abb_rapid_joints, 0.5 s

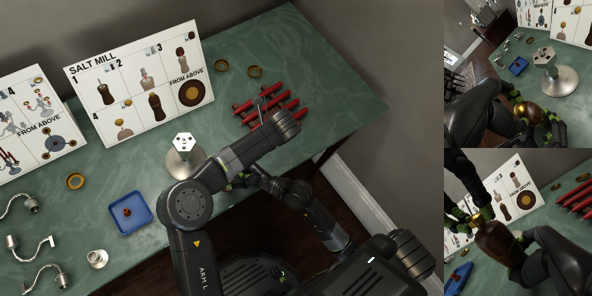R joints -5 10 -12 124 -151 42 -122, 437 -55 61, 32 88 -34, 94 -34 0, 38, tips 15 20 124, 24 72 125, 6 74 125, -10 43 56, -22 42 51. L joints 108 -12 -102 72 96 -115 158, 436 -56 175, 0 1 -100, -19 -98 -1, 30, tips 15 -24 124, 23 -69 125, 7 -70 125, -10 -40 66, -21 -39 59. Torso joints 275. Base. Camera 170 187 1055, 33 -25 -91, -50 -86 6
T_ROB_R: MoveAbsJ [-4.8,10.3,-12.4,123.9,-150.7,41.5,-121.5], vmax, fine, tool0;
T_ROB_R: g_MoveTo 37.6;
T_ROB_R: Set_thumb [15.4,20.3,124.2];
T_ROB_R: Set_index [23.7,72.2,125.3];
T_ROB_R: Set_middle [6.0,73.7,125.4];
T_ROB_R: Set_ring [-10.3,43.1,56.1];
T_ROB_R: Set_little [-22.2,42.1,51.0];
T_ROB_L: MoveAbsJ [108.4,-11.7,-102.1,72.3,95.5,-115.4,157.7], vmax, fine, tool0;
T_ROB_L: g_MoveTo 30.3;
T_ROB_L: Set_thumb [15.1,-24.3,124.2];
T_ROB_L: Set_index [23.3,-69.3,125.0];
T_ROB_L: Set_middle [6.6,-69.8,124.8];
T_ROB_L: Set_ring [-9.7,-39.8,66.2];
T_ROB_L: Set_little [-21.5,-39.0,59.5];
Set_torso [274.8];
Set_base [0.0,0.0,0.0];

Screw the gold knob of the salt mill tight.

T_ROB_R: MoveAbsJ [-4.8,10.4,-12.3,123.9,-150.6,41.5,-121.5], vmax, fine, tool0;
T_ROB_R: g_MoveTo 23.2;
T_ROB_R: Set_thumb [18.9,55.3,112.2];
T_ROB_R: Set_index [21.6,52.3,119.5];
T_ROB_R: Set_middle [5.4,57.4,120.0];
T_ROB_R: Set_ring [-10.6,42.5,55.6];
T_ROB_R: Set_little [-21.8,42.1,51.1];
T_ROB_L: MoveAbsJ [109.0,-12.6,-103.3,70.2,98.4,-115.3,160.2], vmax, fine, tool0;
T_ROB_L: g_MoveTo 28.9;
T_ROB_L: Set_thumb [15.0,-26.3,124.2];
T_ROB_L: Set_index [23.3,-67.3,125.0];
T_ROB_L: Set_middle [6.6,-67.8,124.8];
T_ROB_L: Set_little [-21.5,-39.0,59.4];
